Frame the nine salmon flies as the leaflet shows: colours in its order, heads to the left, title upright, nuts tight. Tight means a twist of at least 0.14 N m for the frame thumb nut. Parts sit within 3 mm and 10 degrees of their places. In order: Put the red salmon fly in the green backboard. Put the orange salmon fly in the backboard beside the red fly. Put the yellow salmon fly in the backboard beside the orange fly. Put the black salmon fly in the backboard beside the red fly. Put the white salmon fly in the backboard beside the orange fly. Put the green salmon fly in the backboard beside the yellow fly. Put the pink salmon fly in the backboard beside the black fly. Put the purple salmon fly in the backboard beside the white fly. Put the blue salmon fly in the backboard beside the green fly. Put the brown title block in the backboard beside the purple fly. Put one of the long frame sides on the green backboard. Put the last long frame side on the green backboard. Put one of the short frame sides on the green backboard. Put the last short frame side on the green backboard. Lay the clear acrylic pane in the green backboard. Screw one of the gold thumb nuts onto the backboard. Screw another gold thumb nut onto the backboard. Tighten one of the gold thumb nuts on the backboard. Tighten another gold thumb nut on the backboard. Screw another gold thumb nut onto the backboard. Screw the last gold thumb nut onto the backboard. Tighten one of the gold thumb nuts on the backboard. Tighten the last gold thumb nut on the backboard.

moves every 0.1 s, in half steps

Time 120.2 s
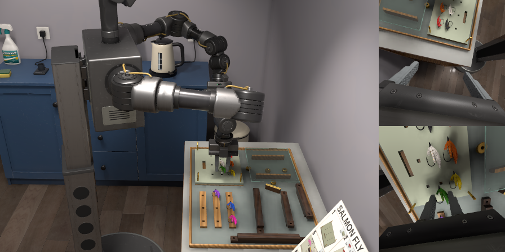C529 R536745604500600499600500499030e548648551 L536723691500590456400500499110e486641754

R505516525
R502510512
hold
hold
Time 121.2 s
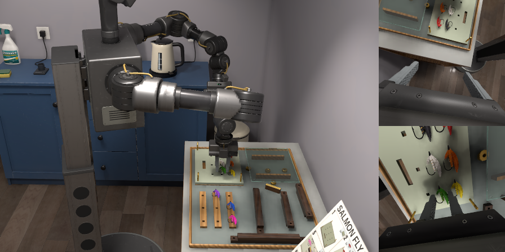C529 R537748607501600499600499498030e549650555 L536723691500590456400500499110e486641754

R500516500
hold
R500508500
hold
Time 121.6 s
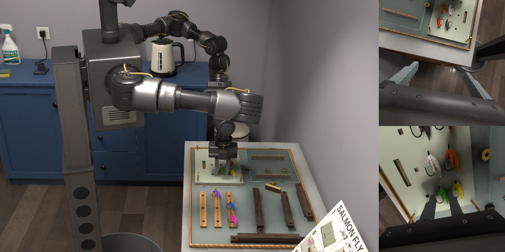C529 R537750607501600499600499497030e548652556 L536723691500590456400500499110e486641754

hold
hold
R500500500500500500510
R500500500500500500507
hold
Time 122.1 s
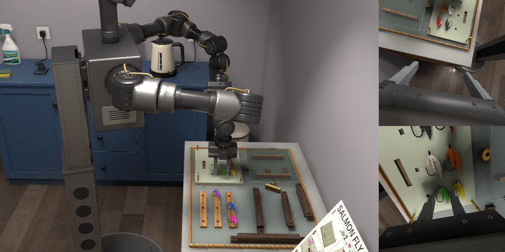C529 R536750607502600499600498497040e548652556 L536723691500590456400500499110e486641754

hold
R502494499
R502484499
R500472497
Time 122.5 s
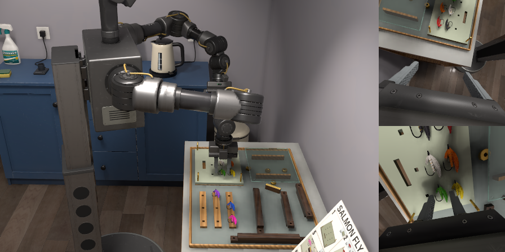C529 R537749607502600499600498497037e549651556 L536723691500590456400500499110e486641754

R499464490
R501468476
R502480459e497480459
R504494439e493488438
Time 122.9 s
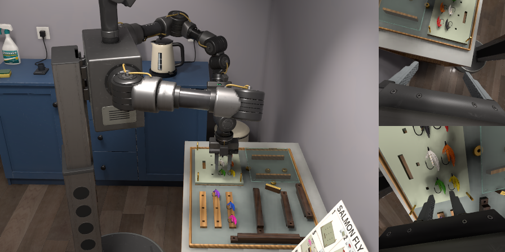C529 R537743603502600499600498497037e548647551 L536723691500590456400500499110e486641754

R506500420e487488417
R507500403501498502500
R507498393
R507500384
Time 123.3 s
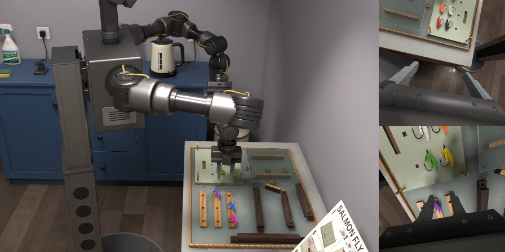C529 R538743585501600499600499498037e544645532 L536723691500590456400500499110e486641754

R506502380
R508500379e439494384
R506500380e433492389
R509500386501500502500e429492400
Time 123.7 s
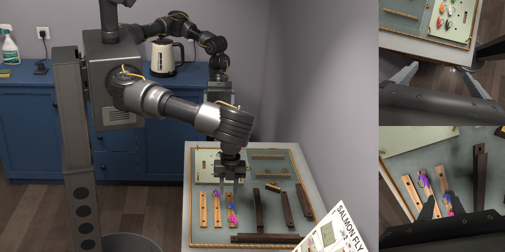C529 R540743564501600500600499498037e533644509 L536723691500590456400500499110e486641754

R506502395e431496414
R507502408
R505506425500498500500
R503510445
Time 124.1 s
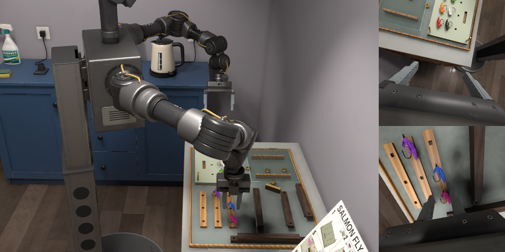C529 R541744543500600501600500499037e520644494 L536723691500590456400500499110e486641754

R502510465
R502506480
hold
hold
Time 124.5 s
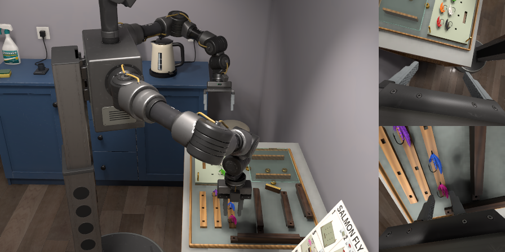C529 R541745538500600501600500499037e517645491 L536723691500590456400500499110e486641754

hold
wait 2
R501516502
R503532500499498498500
R503540500
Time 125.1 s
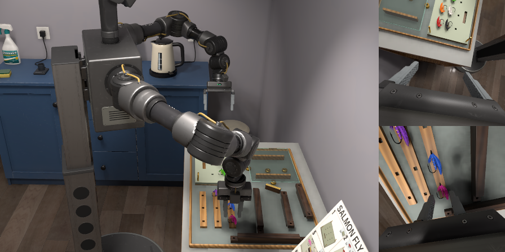C529 R542748538500600500600500499037e518646492 L536723691500590456400500499110e486641754

R502532499
R500518500
hold
R498500501500500500500
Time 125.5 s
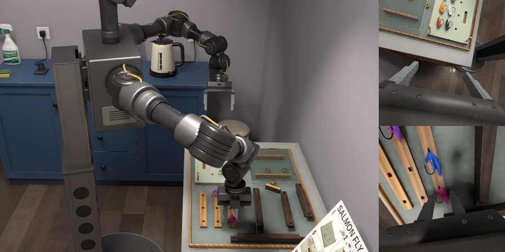C529 R542752538500600500600500500037e519648493 L536723691500590456400500499110e486641754

R498500501500500500496
hold
R500500500
R500500500500500500496
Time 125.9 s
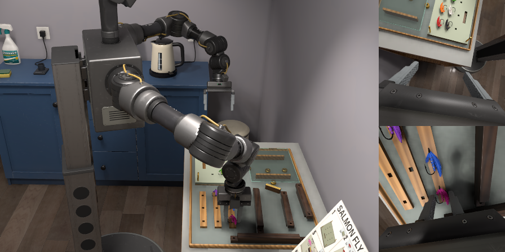C529 R542752538500600500600500500033e519648493 L536723691500590456400500499110e486641754

hold
R500500500500500500496
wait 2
R500496500
R500486500
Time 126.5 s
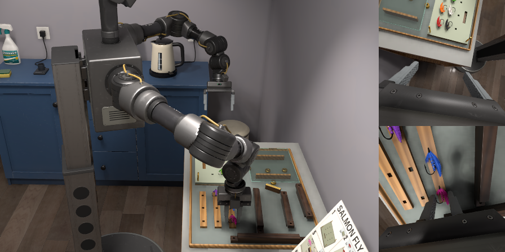C529 R542752538500600500600500500030e519648493 L536723691500590456400500499110e486641754

R498474501
R498460507
R497454515
R496464532e517480514
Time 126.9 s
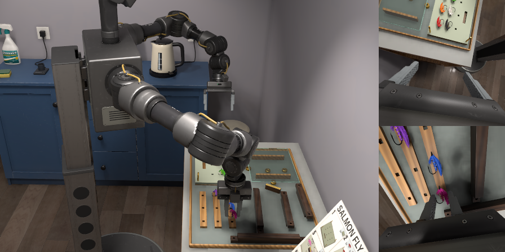C529 R542746539501600500600499500030e518646492 L536723691500590456400500499110e486641754

R493480550e533486530
R489494571e550494550
R487498587
R484500602
